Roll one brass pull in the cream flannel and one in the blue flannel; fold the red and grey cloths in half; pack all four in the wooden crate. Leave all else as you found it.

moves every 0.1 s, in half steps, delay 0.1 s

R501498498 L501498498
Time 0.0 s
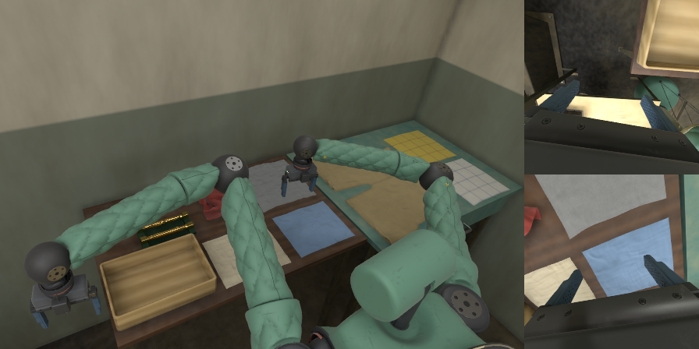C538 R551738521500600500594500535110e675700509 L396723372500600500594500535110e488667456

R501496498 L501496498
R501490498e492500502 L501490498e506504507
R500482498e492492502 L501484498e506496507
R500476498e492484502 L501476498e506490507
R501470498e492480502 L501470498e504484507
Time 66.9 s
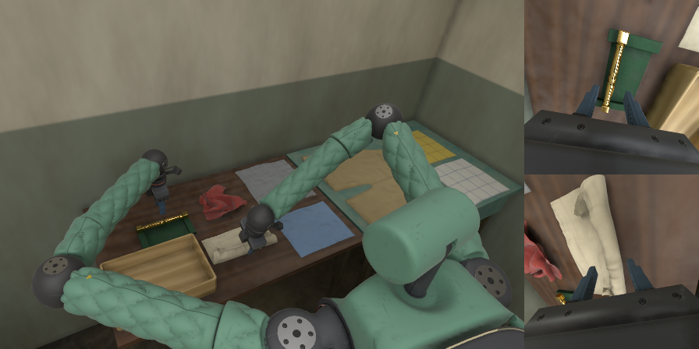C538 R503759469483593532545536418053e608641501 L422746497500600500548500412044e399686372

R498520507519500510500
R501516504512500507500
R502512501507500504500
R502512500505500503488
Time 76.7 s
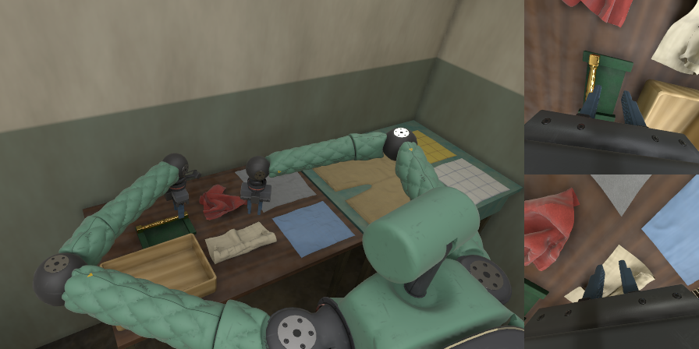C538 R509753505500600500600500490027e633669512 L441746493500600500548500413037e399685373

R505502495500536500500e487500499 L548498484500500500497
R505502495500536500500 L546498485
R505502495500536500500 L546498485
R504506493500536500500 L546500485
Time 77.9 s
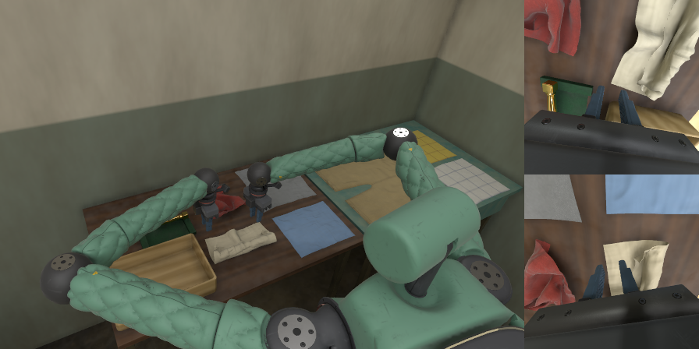C538 R511758502500600500564500423027e633668512 L467754483500600500549500413027e400689376

R503514497500528500500 L520532489
R503520497 L514532490
R503528495500504500500e486520501 L508536492
R503534497 L507540494
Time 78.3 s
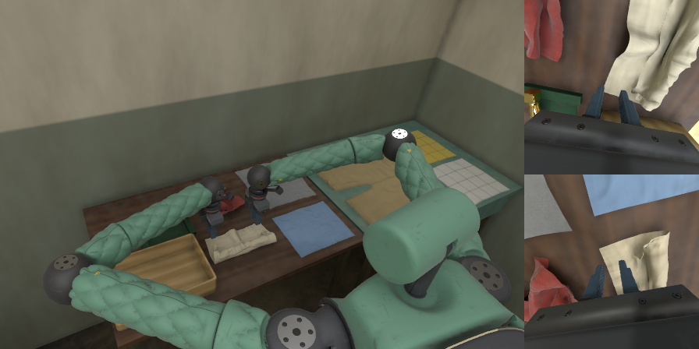C538 R511762502500600500549500413027e632671512 L471761481500600500549500413027e401692377

R503528497 L505532495
R503516497 L503514497
hold
L504496499
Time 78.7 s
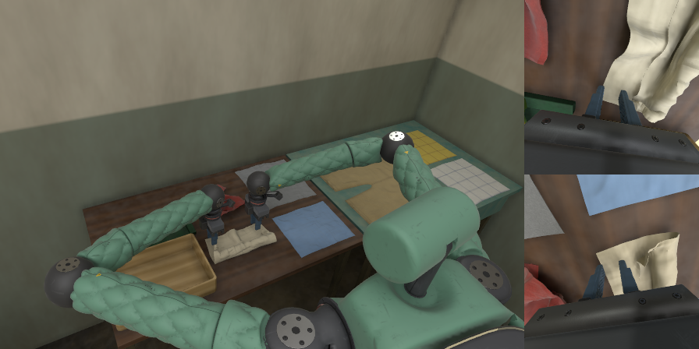C538 R511767501501600500548500412027e631672513 L471767480500600500549500413027e401694377

hold
R502496500
L502498500
R502502500 L501502498
R503506497 L503506497
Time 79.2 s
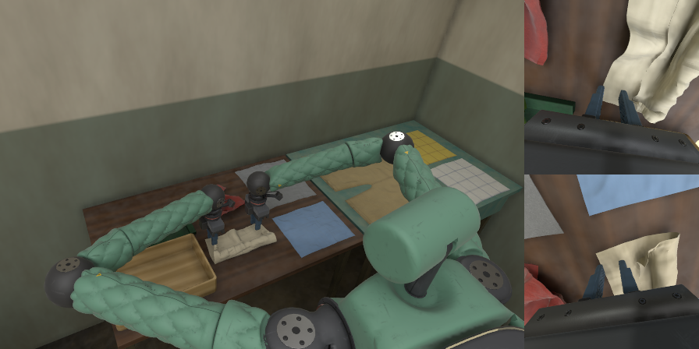C538 R511767501500600500548500412027e631672513 L471767480500600500548500413027e401694377

R503510497 L503508497
R503510497 L503508497
hold
R504500499500500502495 L501502498498500500492
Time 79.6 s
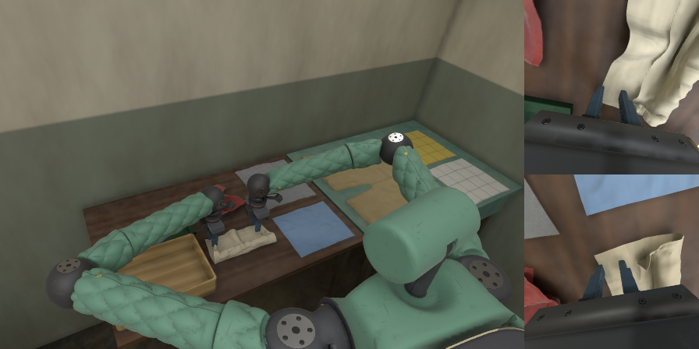C538 R512769501500600500548500412027e631674513 L472769480500600500548500413027e401695377

R503500497 L503502497
R505500495500500500491 L505502495500500500490
R504500493 L504502493500500500496
R505500495500500500497 L504502493500500500492
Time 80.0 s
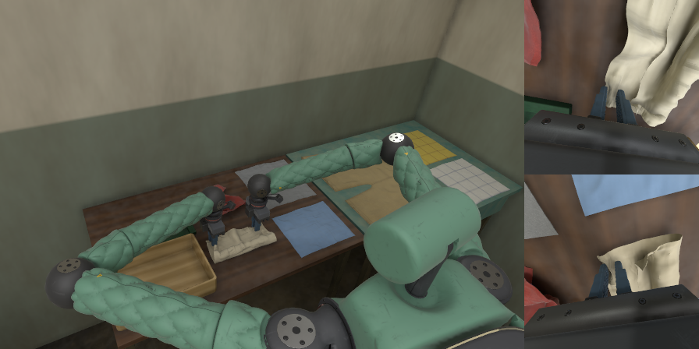C538 R512769501500600500548500412014e632674513 L472769480500600500549500413016e401695377

R505500495 L504502493
R507500494500500500495 L506502492500500500495
R506500492500500500495 L506502492
R506500492 L506502492
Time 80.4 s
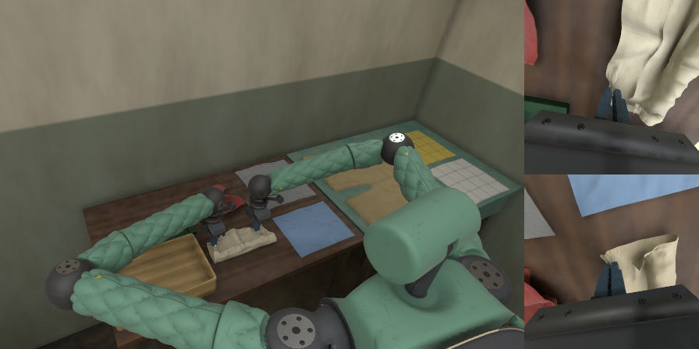C538 R512769500500600500548500412003e632674513 L473769478500600500548500413006e401695377

hold
L503502495
hold
hold
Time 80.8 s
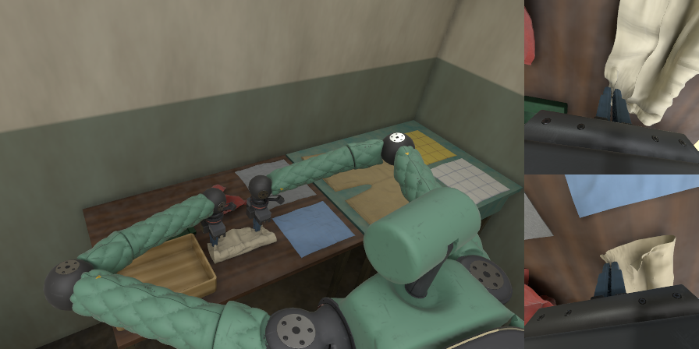C538 R513769499500600500548500412003e632674513 L473769478500600500548500412006e400695376

hold
R505486497 L501490496
R507474496 L500478492
R509464496 L500466490
R511462493 L502462485
R514460488 L507460480
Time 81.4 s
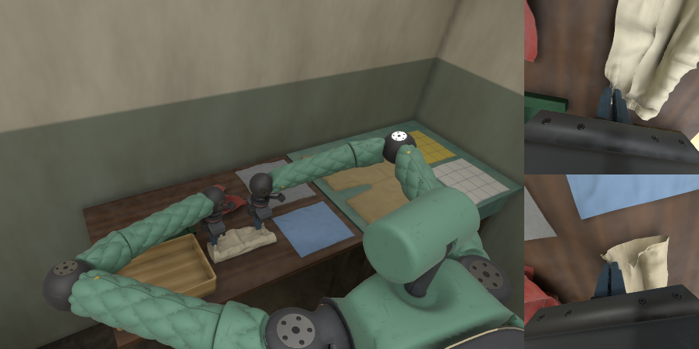C538 R514765498500600500548500412003e635671513 L473765477500600500548500413006e400693374

R519460483e508478498 L508460475
R521460476e508480498 L512458472
R522462472 L515460468
R523466468 L516464465
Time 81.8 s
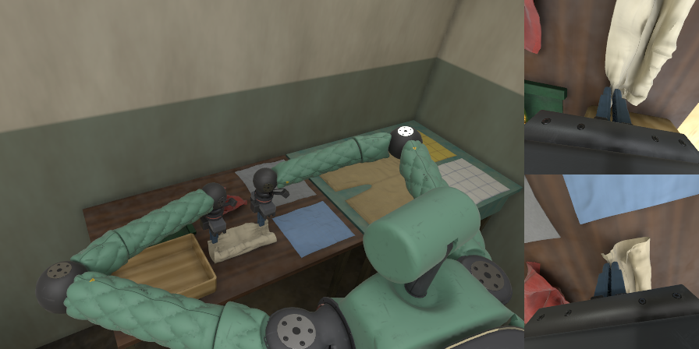C538 R517758496500600500548500412003e637666512 L474758472500600500548500413006e399691371

R523468468 L518470465
R521474462 L522474464e498492492
R522478464 L522478466e499488496
R515486476 L515484476e500492498
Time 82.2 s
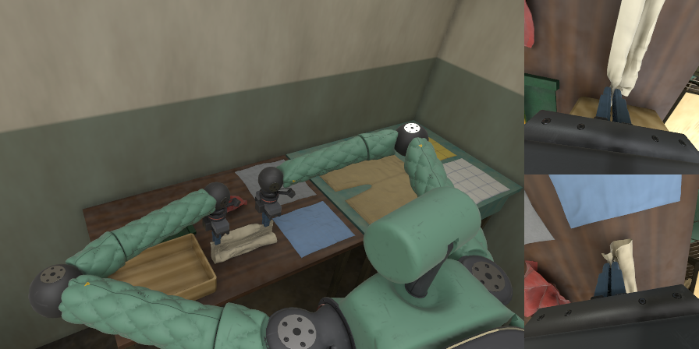C538 R521752489500600500548500412003e641663512 L477752465500600500548500413006e398689368

L508492490e501502504
Le501508506
hold
hold
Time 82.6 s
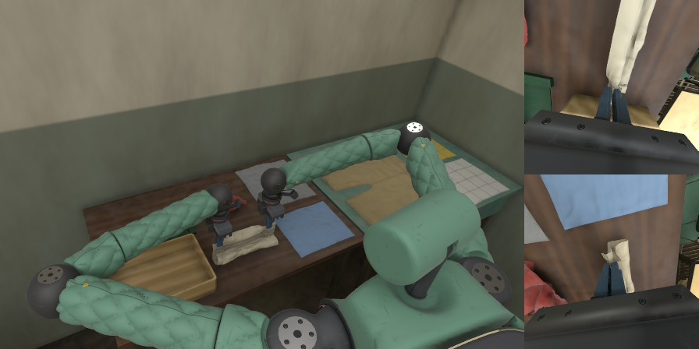C538 R522750486500600500548500412003e642662512 L479751462500600500548500413006e398688367

hold
hold
L503494497
L503494497
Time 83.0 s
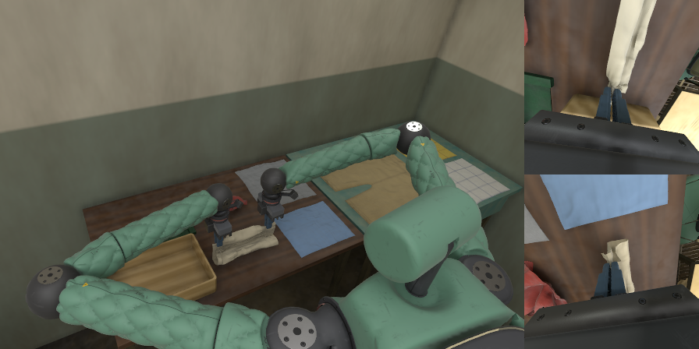C538 R522750486500600500548500412003e642661512 L479751462500600500548500413006e398688366

hold
hold
R495500512 L495498514
R488502526 L486502528
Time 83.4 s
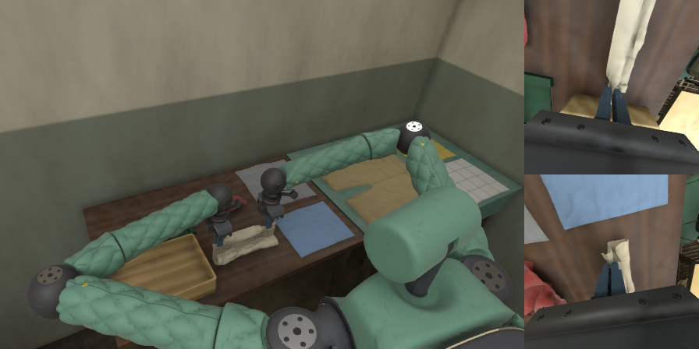C538 R522750486500600500548500412003e642661512 L479751462500600500548500413006e398688366

R484508535 L482508535
R483514533 L483512533
R485522530 L487520530
R484530529 L486528528
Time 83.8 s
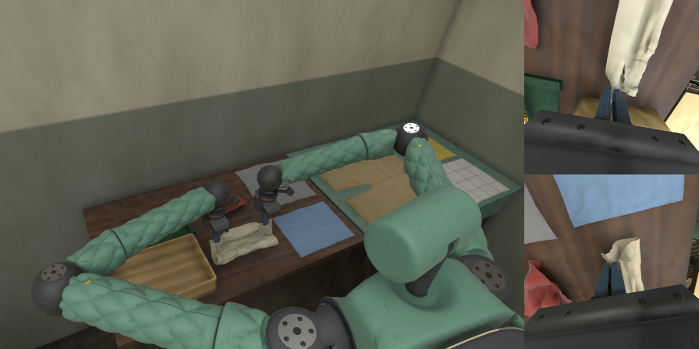C538 R519752492500600500548500412003e639664512 L475753468500600499549499413006e398689369

R486540526 L486542526e505514521
R488546526e474534502 L487546524
R494532516 L492528516
L499508506
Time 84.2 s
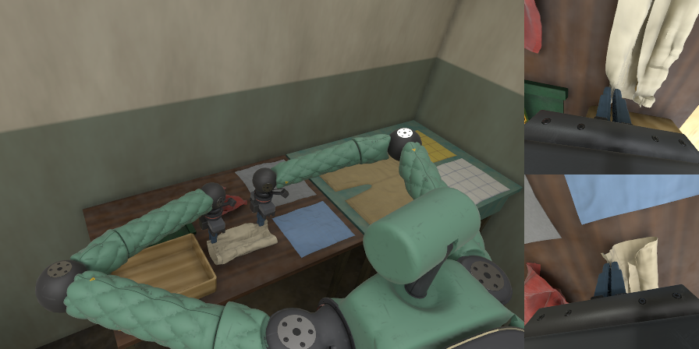C538 R516761498500600499548499412003e636669513 L472761474500600499548499413006e399691372

hold
hold
hold
hold
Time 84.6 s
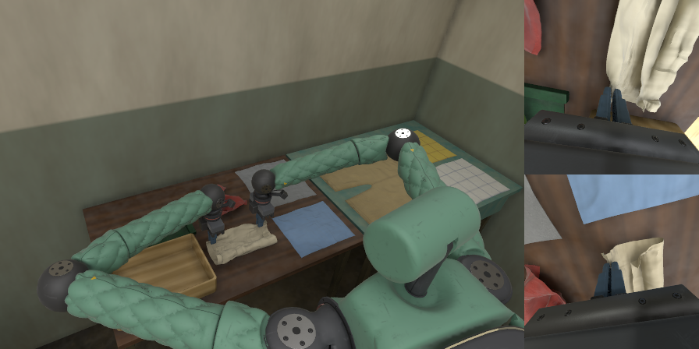C538 R515762499500600500548500412003e636669513 L472763475500600500548500413006e399691373

hold
R500498500 L502498500
L502498500
hold
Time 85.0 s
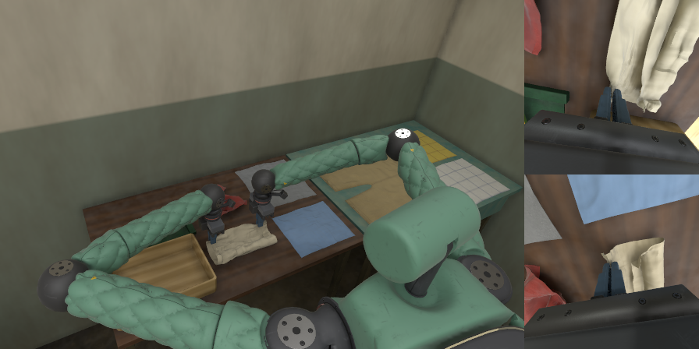C538 R515762499500600500548500412003e635669513 L472763475500600500548500413006e399692373

hold
R508474490 L506474490
R512452481 L512452483
R516442473 L517442475
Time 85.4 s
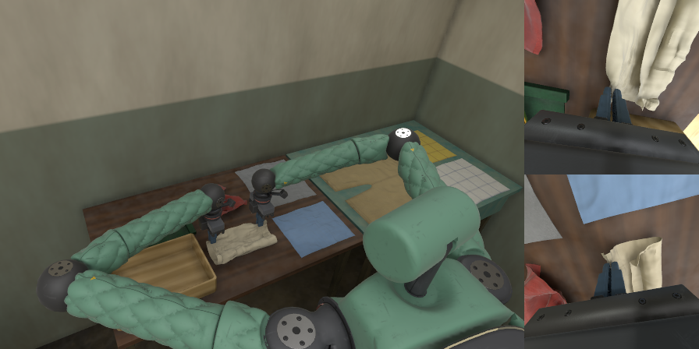C538 R515760498500600500548500412003e636669513 L472760474500600500549500413006e399691373

R520450470 L519448469
R521452466 L519452467
R521456462 L522456464
R524466457 L525464459
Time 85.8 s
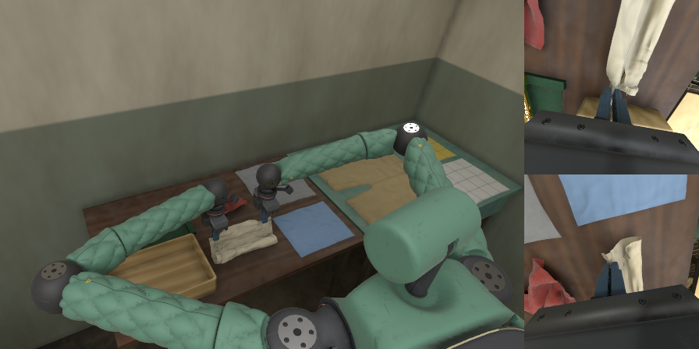C538 R519750492500600500548500412003e639663512 L476750468500600500549500413006e398688369

R528472456502500500500e507482496 L528472454
R528484454505500503500 L528482454505500503500
R526492455510500506500 L528492454510500506500
R526500455512500505500 L526498455512500507500e498500482
